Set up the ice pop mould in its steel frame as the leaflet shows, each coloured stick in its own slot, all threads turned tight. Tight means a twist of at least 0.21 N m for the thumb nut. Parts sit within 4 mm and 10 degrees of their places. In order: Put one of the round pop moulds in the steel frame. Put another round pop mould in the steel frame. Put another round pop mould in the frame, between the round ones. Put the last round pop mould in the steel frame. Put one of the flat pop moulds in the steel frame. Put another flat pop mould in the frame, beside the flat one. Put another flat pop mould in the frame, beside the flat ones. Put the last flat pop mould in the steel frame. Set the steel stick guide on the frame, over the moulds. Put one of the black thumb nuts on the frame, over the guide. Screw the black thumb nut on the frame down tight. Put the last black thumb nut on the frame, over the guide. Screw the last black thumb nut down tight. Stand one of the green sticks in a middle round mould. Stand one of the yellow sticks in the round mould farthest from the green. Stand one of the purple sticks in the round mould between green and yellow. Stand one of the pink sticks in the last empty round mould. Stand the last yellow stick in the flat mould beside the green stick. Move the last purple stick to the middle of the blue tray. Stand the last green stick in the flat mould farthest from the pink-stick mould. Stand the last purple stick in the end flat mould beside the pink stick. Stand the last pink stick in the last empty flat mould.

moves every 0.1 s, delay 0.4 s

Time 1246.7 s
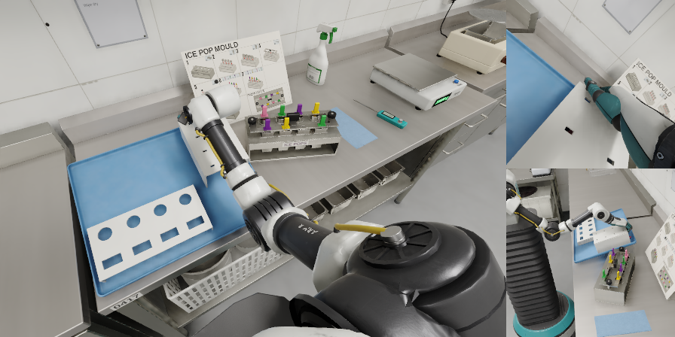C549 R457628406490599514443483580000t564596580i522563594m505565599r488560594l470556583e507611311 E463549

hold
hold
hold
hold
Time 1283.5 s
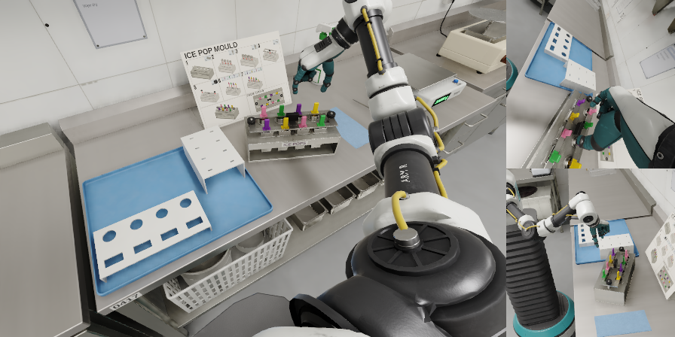C549 R538591405500599513400501491043t515507624i515587626m506543574r490540566l479539559e565573332 E463549

hold
hold
hold
hold
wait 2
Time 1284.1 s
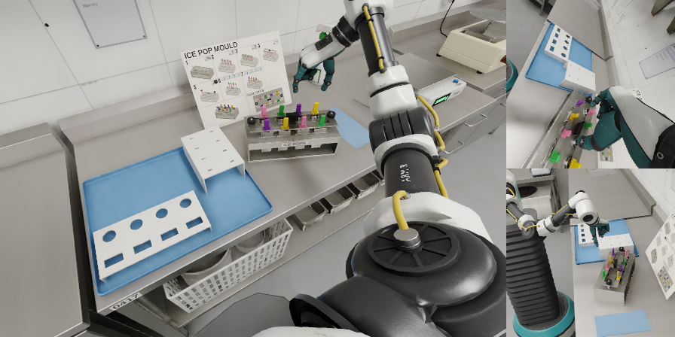C549 R538591405500599512400501491043t515507624i515587626m506543574r490540566l479539559e565573332 E463549

R499499499
hold
hold
hold
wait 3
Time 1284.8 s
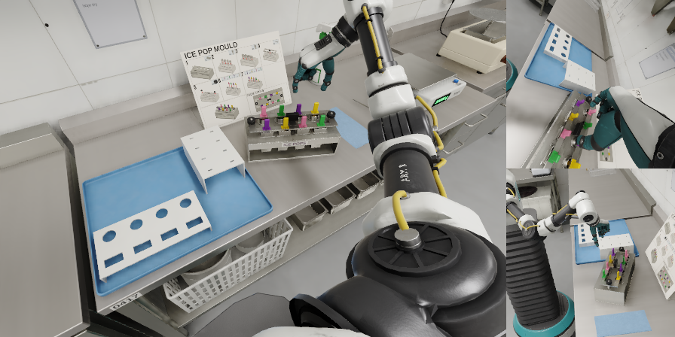C549 R538591406500599512400501491043t515507624i515587626m506543574r490540566l479539559e564573332 E463549

hold
hold
hold
hold
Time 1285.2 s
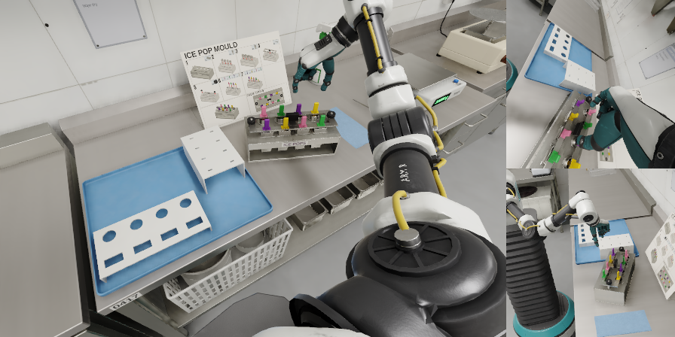C549 R538591406500599512400501491043t515507624i515587626m506543574r490540566l479539559e564573332 E463549

hold
hold
hold
hold
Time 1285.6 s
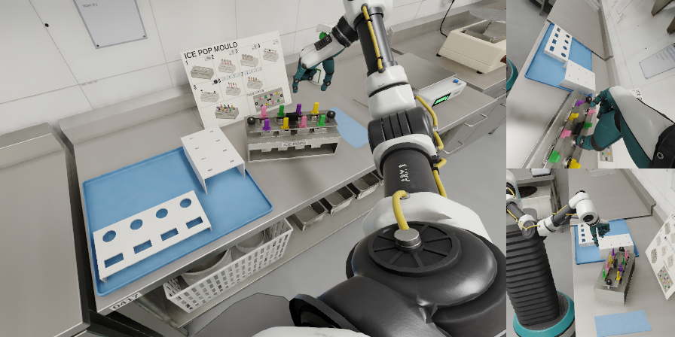C549 R538591406500599512400501491043t515507624i515587626m506543574r490540566l479539559e564573332 E463549

done
